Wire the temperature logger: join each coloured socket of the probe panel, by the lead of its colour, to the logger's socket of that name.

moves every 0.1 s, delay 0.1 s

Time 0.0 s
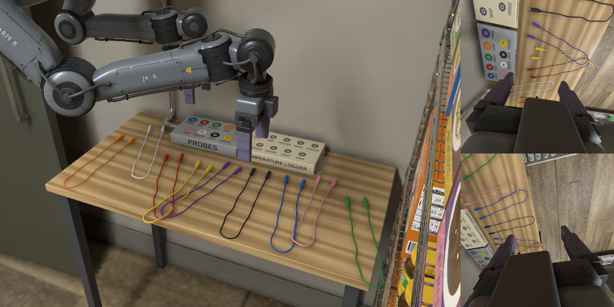C533 R513628455500600500460500408094e424588448 L477644553500600500460500409094e389595573

hold
B500500502
B499499507
B498498513
B498498520
B497497527
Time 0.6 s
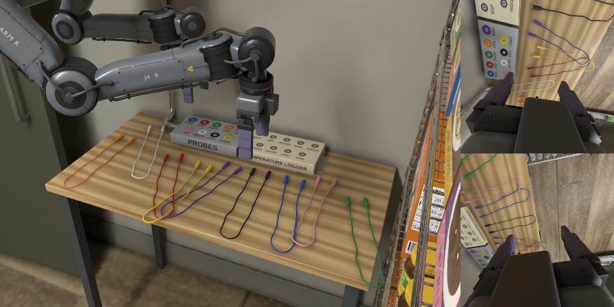C533 R514628460500600500463500407094e426588449 L474644556500600500463500407094e386595572

B496497534
B496496540
B495495545
B495494550
B494494556
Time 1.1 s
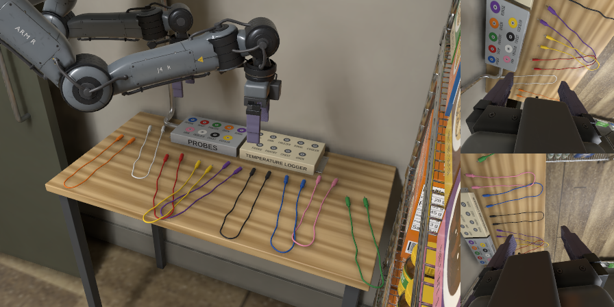C533 R516628479500600500478500402094e431588454 L462644567500600500478500402094e372595569

B493493561
B493493566
B493492569
B492492573
B492492576
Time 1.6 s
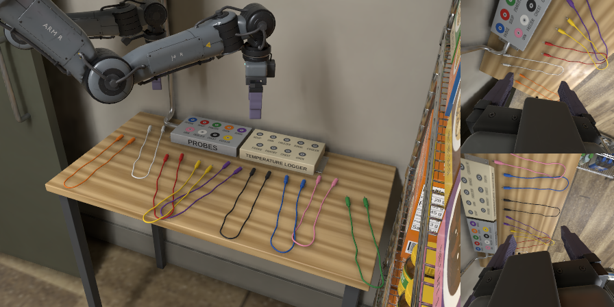C533 R515628509500600500504500400094e438588464 L439644581500600500504500400094e352595560

B492491578
B492491581
B491491582
B491491583
B491490583
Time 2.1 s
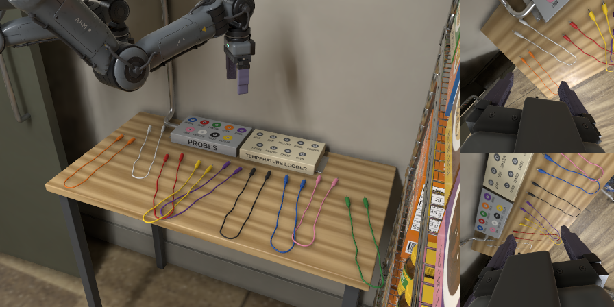C533 R501628544500600500534500406094e443588477 L407644589500600500534500406094e331595542

B491490583
B491491583
B492491582
B492491579
B492491577
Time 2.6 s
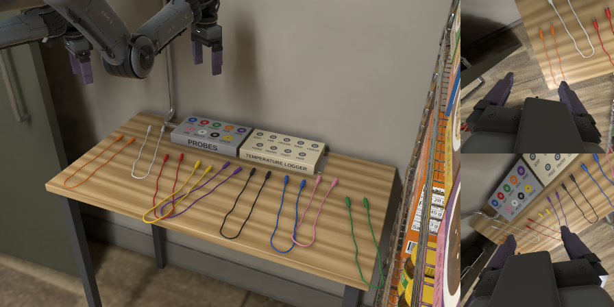C533 R478628573500600500562500421094e444588492 L375644587500600500562500421094e317595519

B492492574
B492492571
B493492567
B494493563
B494494558
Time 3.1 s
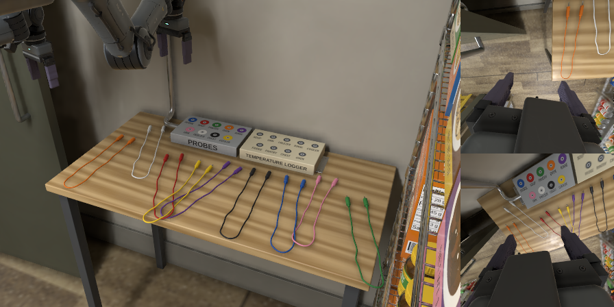C533 R452628591500600500580500441094e440588504 L349644577500600500580500441094e311595496

B494494553
B495495548
B495496542
B496496536
B497496530
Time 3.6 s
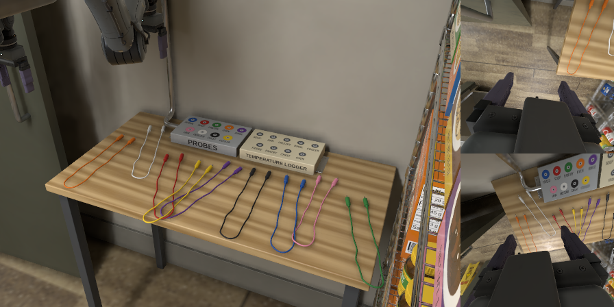C533 R432628599500600500590500456094e436588511 L333644567500600500590500456094e310595481

B498497524
B498499517
B499499510
hold
hold
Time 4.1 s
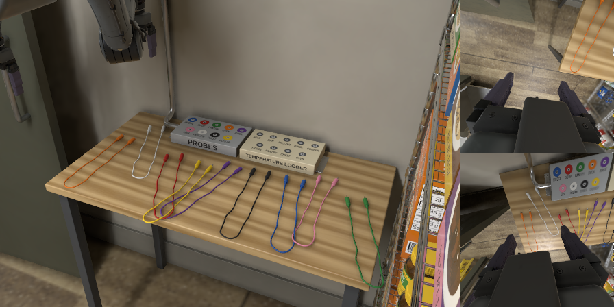C533 R426628601500600500592500461094e435588513 L329644564500600500592500461094e311595476

hold
hold
hold
R506499499502496497500 L502496502506500500500
R513497498505492493497 L505492505512500500500
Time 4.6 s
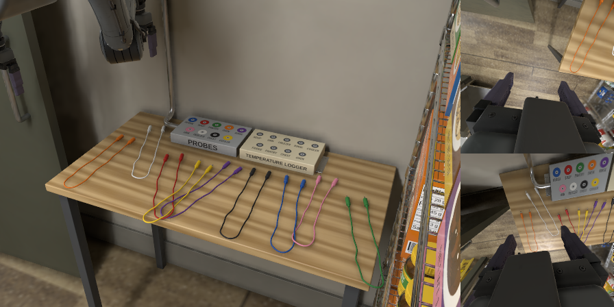C533 R427628602502600501593499463094e436589512 L329643564500600504592501461094e310594475

R519496496508489490500 L508488505518500499500
R523494497509486487495 L510484508523500498500
R526492495508483484500 L513480508526500495500
R527490495508480483500 L514477510528501492500e503469458
R528490493507479482500 L516475509528502490500e508467457
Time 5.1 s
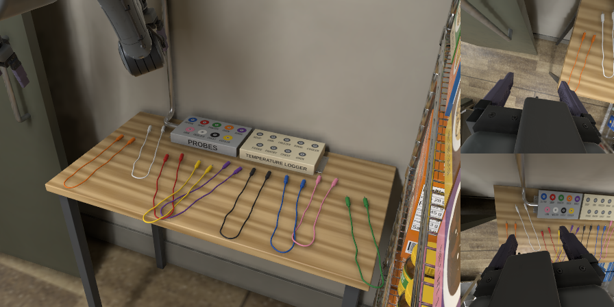C533 R440624599524595521597478489089e452592504 L335634569506589545592512464094e301582459

R527490493506480481496 L517475508527503488500
R525489494505480481500 L516474508526505486500
R525489493504479481500 L518474507524507484500
R523489492502479481500 L518474506521509483500
R522489491500479481496 L517474505519511483500
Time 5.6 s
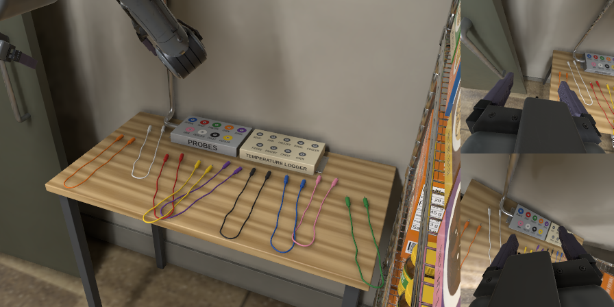C533 R454618595544579542580444522085e477587496 L344620573533556577591504458094e291567450

R521489491499479481500 L517475503516513484500
R521490490498480480500 L517475502513515484500
R520490490497480480500 L518475502510517485500
R519491490496480481496 L517475501508518486500
R518492488495481481500 L517477500505518488500
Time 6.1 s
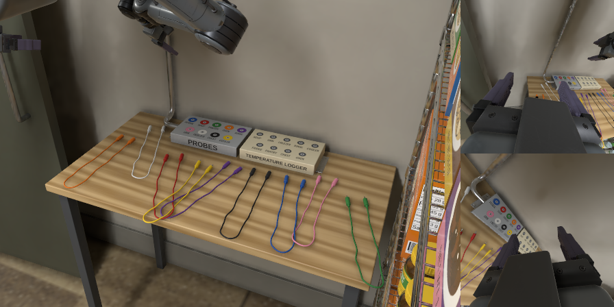C533 R465613589551563559539422550077e499570492 L354606573566524571574492433094e274565461

R518492488494481481500 L516478500503519490500
R517492488493481481500 L516478500500520492500
R516494486492481482496 L516479499497520495500
R516495485491482482500 L515479499495519498500
R516496484491482482500 L515480498493519500500
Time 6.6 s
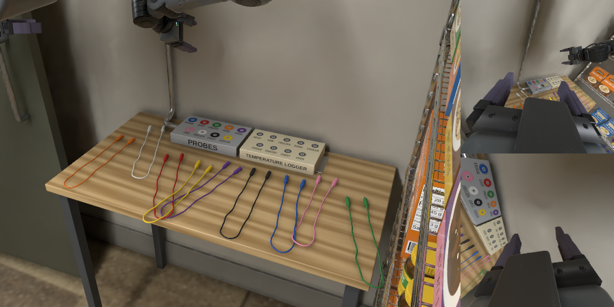C533 R474608582549553569489425565073e513543494 L363594573590515541544482412094e259565482

R515497484490482483500 L514481498491518502500
R516497484490484484495 L513482499489516504500
R512499487492488488500 L510487499491511505500
R510499490494492491500 L507491500493507504500
R508501490494493493500e500483499 L506493499494505503500
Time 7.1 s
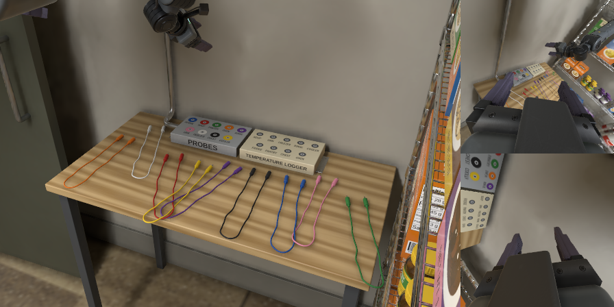C533 R481607575543552574454443567068e512513503 L369586572596525514522468408094e251562506

R505501492494494494500e508500483 L505493499494505504500
R507500491494493493500e514511472 L506492499493506505500
R510498488493490490500e517520457 L508489500489506508500
R514497484491487488496e516516451 L510486499486507511500
R514498483490486488500e512505457 L510485499484506513500
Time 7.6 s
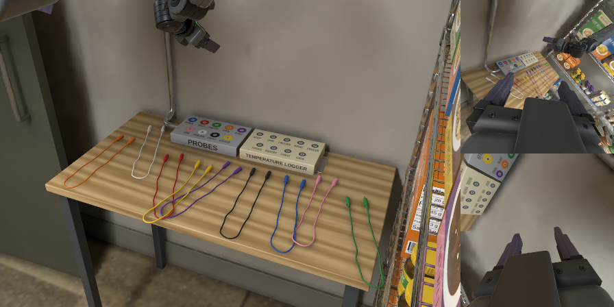C533 R486606568539555573434461565068e520519485 L373580572592539498517454413094e249555528

R513498484489485488494e508499459 L510485500484504514500e502455561
R511499485490488490500e506500462 L508487500486502513500e503450551
R508499488493492494500e504502470 L504491501489499510500
R505500490495493496500e503503475 L503492502491498508500
R506499490495494496500e501502477 L505492500491499507500e515516518
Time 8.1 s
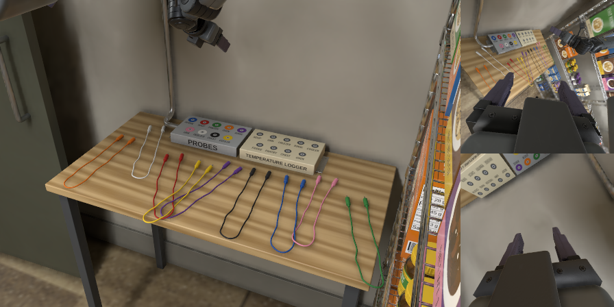C533 R491606561534561572417482554062e522519467 L376574572582556484528439426094e251537551

R506500491495494495500e500502479 L505492501492499507500e520529518
R507500489493493495500e499504475 L506491500490498510500e527531525
R508499486492491494497e498504469 L506489500488497513500e533523533
R509499487493492495500e497503473 L506489501488497512500e529508532
R506500490494494497500e498503480 L505492500491497509500e520496524
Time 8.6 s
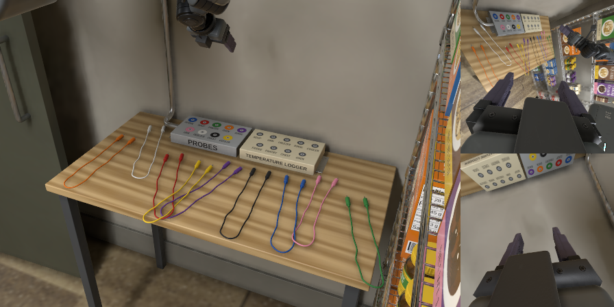C533 R496605554530567568410497543059e522521453 L379569572571566475543432441094e265549565

R503500494496497498500 L503495500495498505500e510493513
L501498500498499502500
hold
hold
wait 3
R500503500e500504498 L500503500e500504500
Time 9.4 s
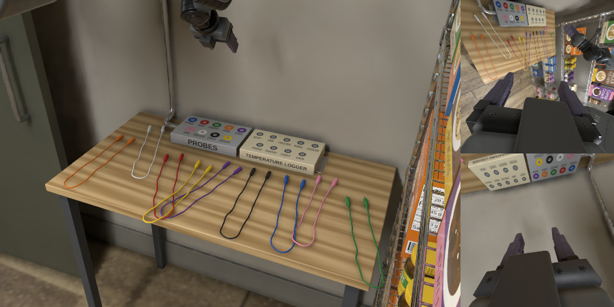C533 R496606553529568567408500540059e522521451 L380568572568568474548431445094e268547569

R500509500e500509498 L500509500e500509500
R500514499e500514499 L500514500e500514501
R500519500e500519499 L500518500e500519501
R500523500e500522500 L500523500e500522500
R500527499e500522502 L500527500e499523498
